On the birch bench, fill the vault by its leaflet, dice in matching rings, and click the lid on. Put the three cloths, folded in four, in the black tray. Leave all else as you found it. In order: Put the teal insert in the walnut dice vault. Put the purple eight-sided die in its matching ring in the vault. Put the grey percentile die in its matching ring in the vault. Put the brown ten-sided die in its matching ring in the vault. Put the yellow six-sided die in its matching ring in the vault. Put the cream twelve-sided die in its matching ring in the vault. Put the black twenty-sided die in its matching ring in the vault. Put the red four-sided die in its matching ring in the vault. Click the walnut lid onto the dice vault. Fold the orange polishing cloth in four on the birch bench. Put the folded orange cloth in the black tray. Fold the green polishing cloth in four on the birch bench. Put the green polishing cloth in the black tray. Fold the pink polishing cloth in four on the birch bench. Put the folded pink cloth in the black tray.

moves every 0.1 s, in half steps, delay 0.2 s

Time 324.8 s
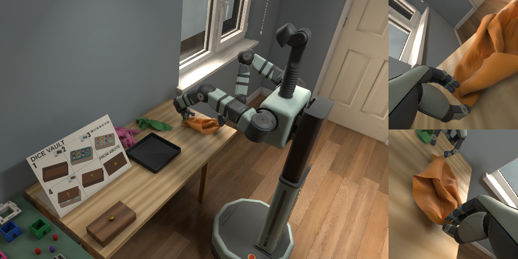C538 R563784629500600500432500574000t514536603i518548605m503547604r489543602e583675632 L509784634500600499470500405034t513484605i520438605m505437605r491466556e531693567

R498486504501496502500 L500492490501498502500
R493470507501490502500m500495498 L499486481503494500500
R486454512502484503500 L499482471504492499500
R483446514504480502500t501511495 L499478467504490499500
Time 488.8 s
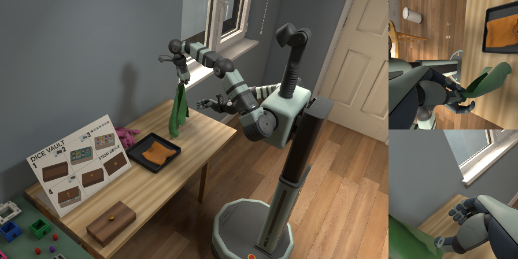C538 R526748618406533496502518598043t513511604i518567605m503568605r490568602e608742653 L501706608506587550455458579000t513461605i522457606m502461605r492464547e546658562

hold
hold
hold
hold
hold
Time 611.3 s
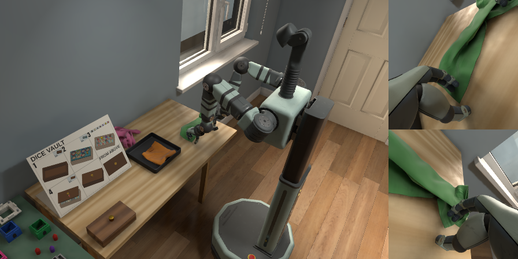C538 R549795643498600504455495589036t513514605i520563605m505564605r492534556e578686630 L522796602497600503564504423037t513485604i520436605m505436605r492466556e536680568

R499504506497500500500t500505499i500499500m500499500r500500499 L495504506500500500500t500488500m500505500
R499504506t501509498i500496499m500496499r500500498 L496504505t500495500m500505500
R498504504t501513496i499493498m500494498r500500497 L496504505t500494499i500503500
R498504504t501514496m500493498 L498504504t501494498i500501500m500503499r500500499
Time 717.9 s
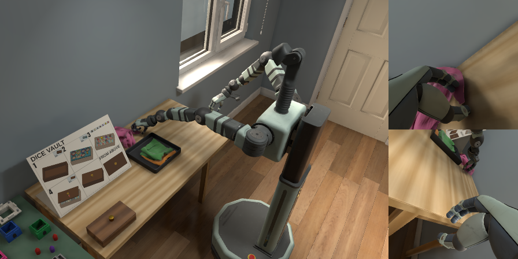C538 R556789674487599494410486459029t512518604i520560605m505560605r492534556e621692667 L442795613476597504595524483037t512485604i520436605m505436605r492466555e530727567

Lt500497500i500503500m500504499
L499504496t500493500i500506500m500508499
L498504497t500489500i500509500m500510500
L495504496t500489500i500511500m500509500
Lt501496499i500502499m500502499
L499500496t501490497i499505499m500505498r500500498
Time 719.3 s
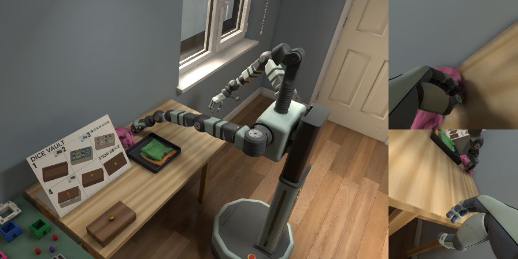C538 R556789674487599494410486459029t512518604i520560605m505560605r492534556e621692667 L439797614476597504595524483000t514463601i519451604m505454603r492466551e530738564

Lt500501501i500502500m500500501r500500498
Lt499502501i500501500r500499498
Lt499503501i500500501m501499501r500499499
L505502494t499504501r500499501
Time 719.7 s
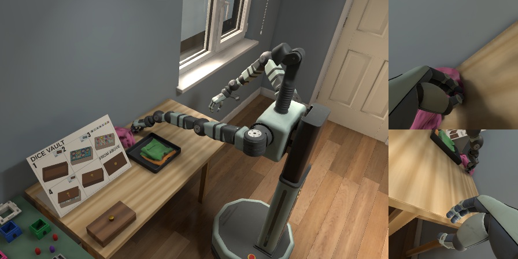C538 R556789674487599494410486459029t512518604i520560605m505560605r492534556e621692667 L438797614476597504595525483000t514464602i519452604m505454603r492466549e530741563

L505498494t499502501i500501500r500500503
Lt500496499i500504498m500503499r500500502
Lt501490496i499507497m499506497r499500500e498488504
Lr500499498
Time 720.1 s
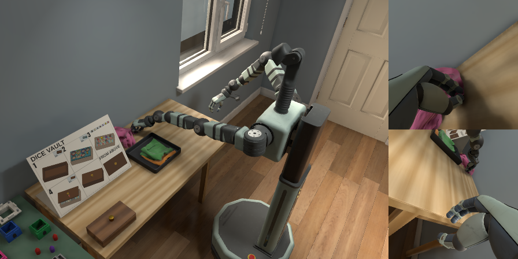C538 R556789674487599494410486459029t512518604i520560605m505560605r492534556e621692667 L438797614476597504595524483000t514465602i519452605m505454604r492465550e530741563

Lt501490496
Lr500499498
hold
Lm500505498
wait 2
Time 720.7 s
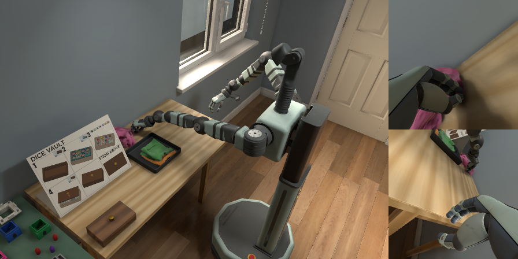C538 R556789674487599494410486459029t512518604i520560605m505560605r492534556e621692667 L439797614476597504595524483000t514463602i519454604m505455604r491464547e530739564

hold
L504488492i499506498
L509476491501500502500
L514464495502502503500
L518456497502502503500
L518454497502504503500
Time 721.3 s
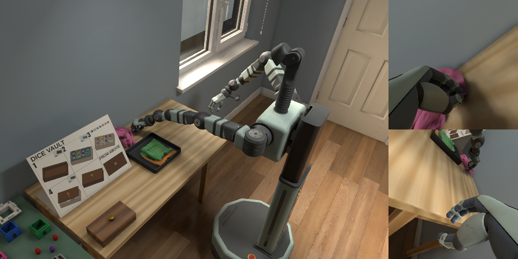C538 R556790674487599494410486459029t512518604i520560605m505560605r492534556e621692667 L439794614475597504595525483000t514463602i519454604m505455604r491464547e530732565

L516456499501504502500
L514458502501506502500
L516458509501506504500
L517460510501508504500
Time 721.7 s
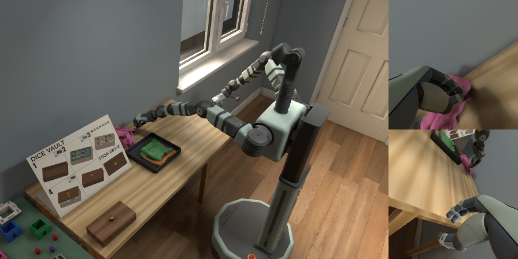C538 R556789674487599494410486459029t512518604i520560605m505560605r492534556e621692667 L442785614473596506594527480000t514463602i519454604m505455604r491464547e531716567

L518458512502508503500
L517458510502508503500
L515460511501508504500
L516460513500510503500
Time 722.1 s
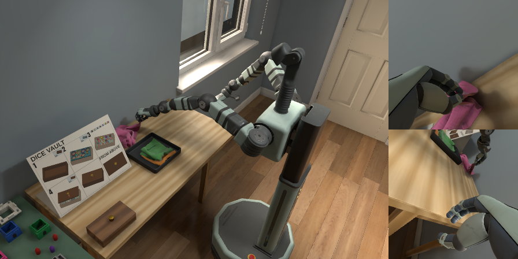C538 R556789674487599494410486459029t512518604i520560605m505560605r492534556e621692667 L445776617471595509592531475000t514463602i519454604m505455604r491464547e533707568

L516460513501510502500
L519462513502510503500
L520464515502510503500
L520464515502510503500
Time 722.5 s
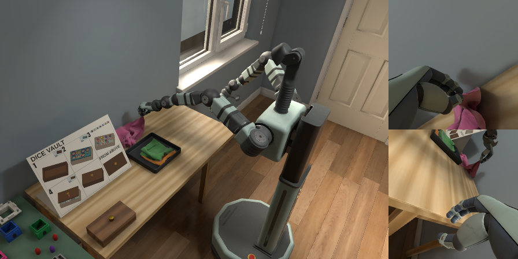C538 R556789674487599494410486459029t512518604i520560605m505560605r492534556e621692667 L448768621469594511589533469000t514463602i519454604m505455604r491464547e536700568

L523464516501510502500
L524468517501512502500
L524468517501512502500
L524468517501512502500
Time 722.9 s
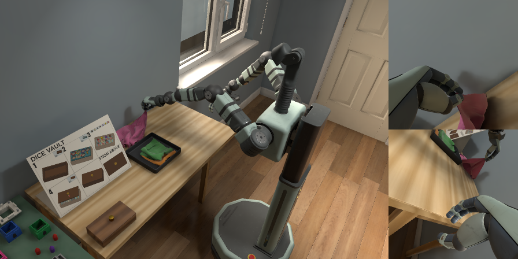C538 R556789674487599494410486459029t512518604i520560605m505560605r492534556e621692667 L453761625468594515586535463000t514463602i519454604m505455604r491464547e539694567

L525468519501512502500
L525468519502512503500
L524468517502512503500
L524470517501512502500
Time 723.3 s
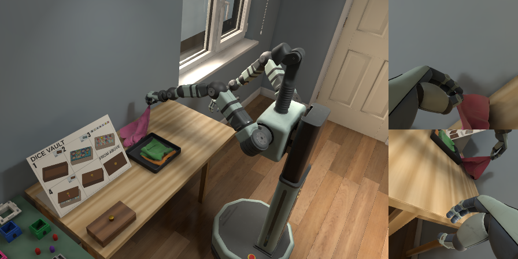C538 R556789674487599494410486459029t512518604i520560605m505560605r492534556e621692667 L458754630468593518582537455000t514463602i519454604m505456604r491464547e542689567

L524468517501512502500t501490496
L525470519501512502500e499486488
L525468519501512502500e493486483
L523468516501512502500m500505498
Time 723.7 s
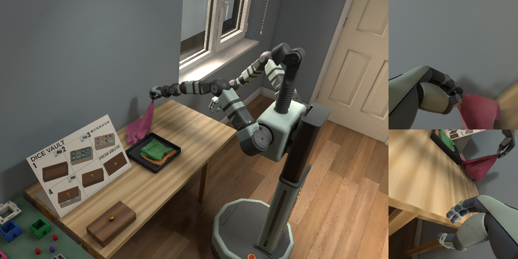C538 R556789674487599494410486459029t512518604i520560605m505560605r492534556e621692667 L463748634468592522577539449000t513463602i519454604m505456604r491464547e545684566

L523468516502512503500
L519474513501510502500
L514482510501508502500
L508492504i499506498
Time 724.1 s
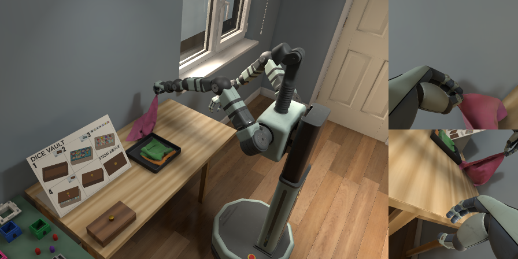C538 R556789673487599494410486459029t512518604i520560605m505560605r492534556e621692667 L468742639469591526571541443000t513463602i519454604m505456604r491464547e546681564

hold
hold
Lt501489496m500506497
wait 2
L501498494m499506497
Lt501489495i499506498
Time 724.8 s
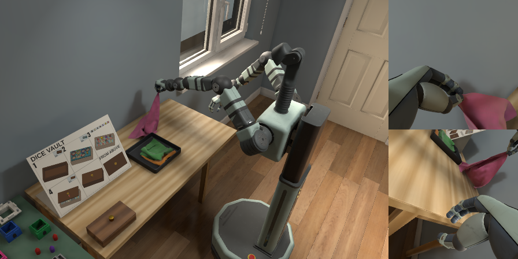C538 R556789674487599494410486459029t512518604i520560605m505560605r492534556e621692667 L469740640469591527570541441000t514463603i519455604m506456604r491464547e547680563

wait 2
R502494499 L499494496
R500482497e498488501 L499482496e496490501
R500466497e497472502 L502466496e496472501
R500450497e497458500 L502450496e497460502
R502444496e499454498 L502444496e498460501
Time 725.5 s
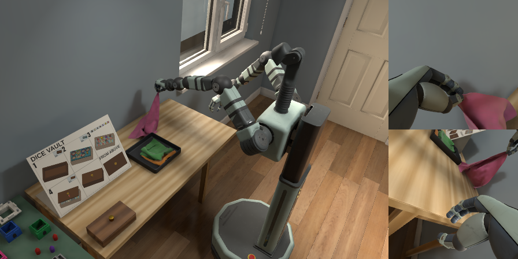C538 R556788674488599494410486459029t512518604i520560605m505560605r492534556e621691667 L469739640469591527570541441000t514463603i519455605m506456604r491464547e547678563

R500446497e499456498 L500446497e497462500
R500454497e498462501 L500454497e496464501
R500458497e497464502 L499460496e495466503
R500460497e497464502 L500462497e495466503
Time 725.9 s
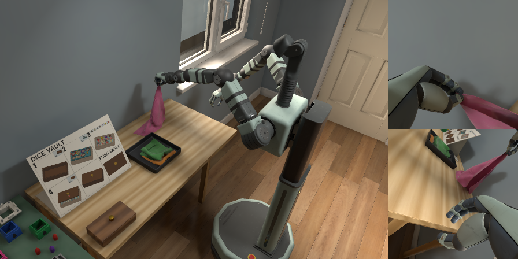C538 R556777674487599494410486459029t512518604i520560605m505560605r492534556e622681666 L469728640469591527570541441000t514463603i519455605m506456604r491464547e547669563

R500466497e495470503 L502466496e493468505
R500478497e493480505 L502476496e493476505
hold
hold
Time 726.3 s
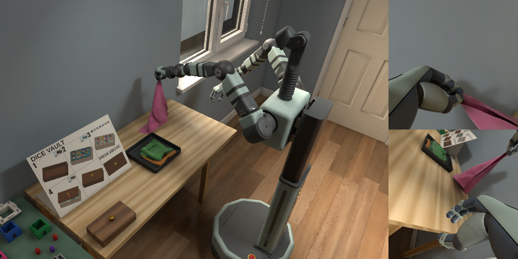C538 R556769674487599494410486459029t512518604i520560605m505560605r492534556e622672666 L469720640469591527570541441000t514463603i519455605m506456604r491464547e547660563

hold
hold
hold
hold
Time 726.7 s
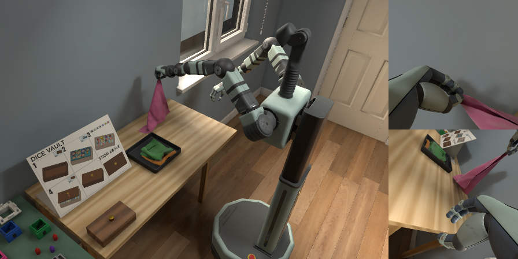C538 R556768674487599494410486459029t512518604i520560605m505560605r492534556e621671667 L469719640469591527570541441000t514463603i519455605m506456604r491464547e546658563

hold
hold
L504498502500502500500
L511496509500506500500
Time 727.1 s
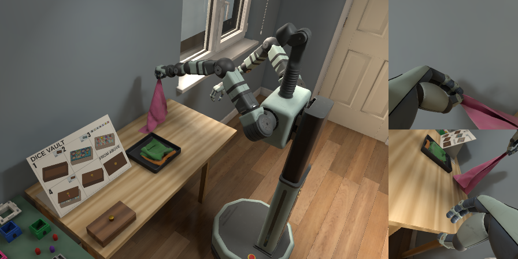C538 R556768674487599494410486459029t512518604i520560605m505560605r492534556e621671667 L469719640469591527570541441000t514463603i519455605m506456604r491464547e547658563

L519496516500510500500
L522494521500512500500
L523494523500512500500
L523494523502512499500
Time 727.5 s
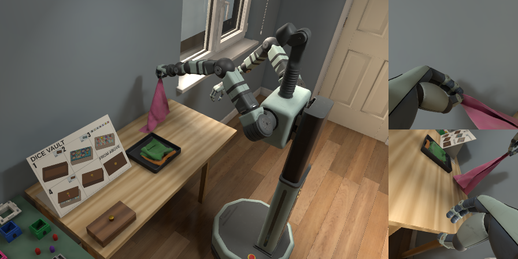C538 R556768674487599494410486459029t512518604i520560605m505560605r492534556e621671667 L471719642470591528567541438000t514463603i519455605m506456604r491464547e547658563

L525494522502514499500
L524494520500514500500
L522494521500512500500
L521494519500512500500
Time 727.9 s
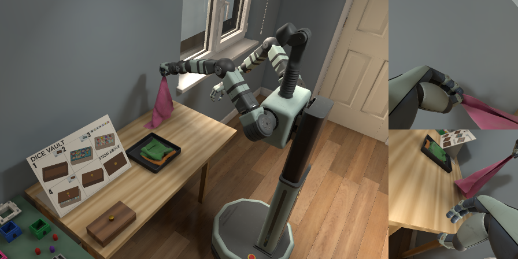C538 R556768674487599494410486459029t512518604i520560605m505560605r492534556e621671667 L476718648473591531561541432000t514463603i519455605m506456604r491464547e547659564

L523496518500514500500
L521496517500514500500
L521494517500512500500
L522494514500512500500
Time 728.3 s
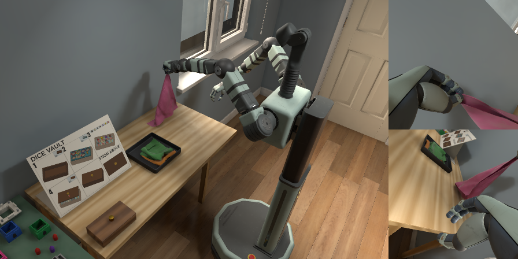C538 R556768674487599494410486459029t512518604i520560605m505560605r492534556e621671667 L480717653476591533555540427000t513463603i519455605m506456604r491464547e547660565

L522496514500512500500
L521496512500512500500
L521496512500514500500
L522496511500514500500
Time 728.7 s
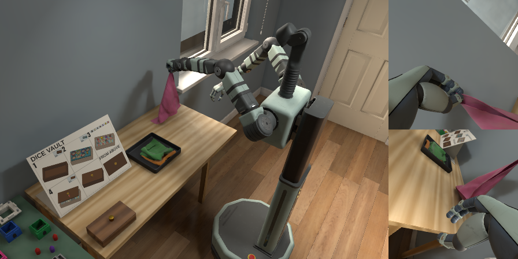C538 R556768674487599494410486459029t512518604i520560605m505560605r492534556e621671667 L485716657479592534548540422000t513463603i519455605m506456604r491464547e547661565

L520498508499512498500
L522498507499512498500
L522498504499512498500
L523500501499512498500
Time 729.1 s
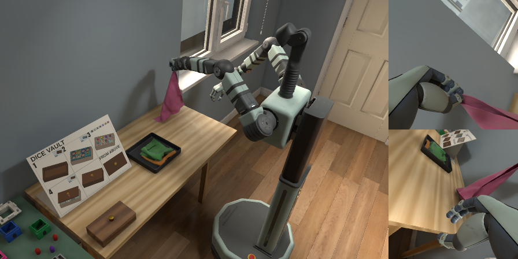C538 R556768674487599494410486459029t512518604i520560605m505560605r492534556e621671667 L489716660483592536540539417000t513463603i519455605m506456604r491464547e546662566

L522500499500512500500
L523498501500512500500
L522498499497512500500
L522500497497514500500
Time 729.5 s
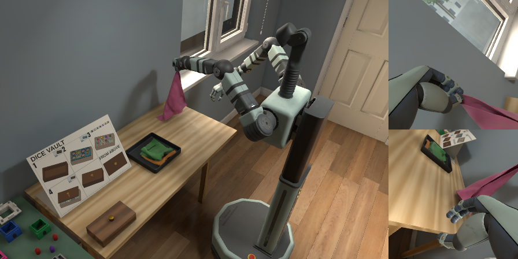C538 R556768674487599494410486459029t512518604i520560605m505560605r492534556e621671667 L494716661487592536533538414000t513463603i519455604m506456604r491464547e546662566

L525504490496512498500
L525506487496512498500
L522502487497510500500
L515502490497506500500
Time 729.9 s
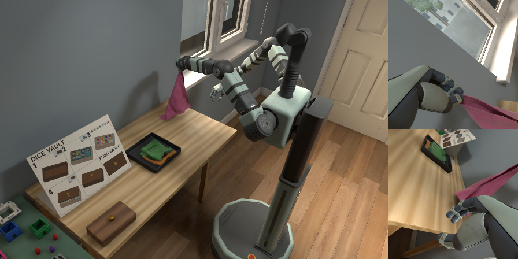C538 R556768674487599494410486459029t512518604i520560605m505560605r492534556e621671667 L499717661491593535525536410000t513463603i519455604m506456604r491464547e546661565

L507498493
L504500495
hold
hold
